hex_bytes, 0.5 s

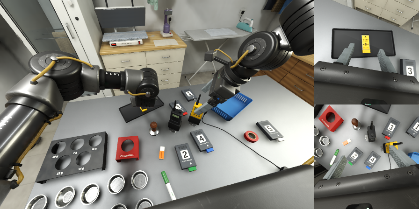R 164 308 306, -34 92 21, 43 -5 90, 110. L -88 478 465, -20 74 65, 95 -3 32, 61. Base. Head -12 47. Camera 1456, 0 74 68, 100 0 0

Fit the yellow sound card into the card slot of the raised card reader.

8008008008008008000006B88A2A789CA6FE65371E800800800800800
